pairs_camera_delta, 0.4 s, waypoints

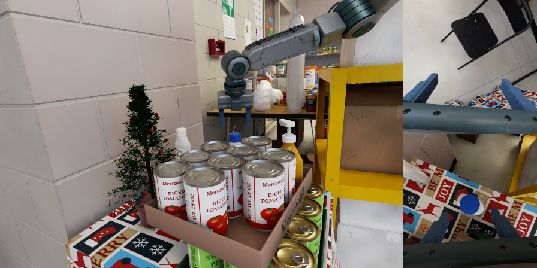R 116 -35 785, 9 81 58, 100 -6 -6, 72. L 87 47 -296, -50 84 19, -54 -48 69, 110. Camera 430, -8 -96 -25

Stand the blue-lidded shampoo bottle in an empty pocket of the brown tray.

R: position x=+6 y=+47 z=+35 rotation rx=-0.5 ry=+0.1 rz=+0.0 | L: position x=+0 y=+0 z=+0 rotation rx=+0.0 ry=+0.0 rz=+0.1
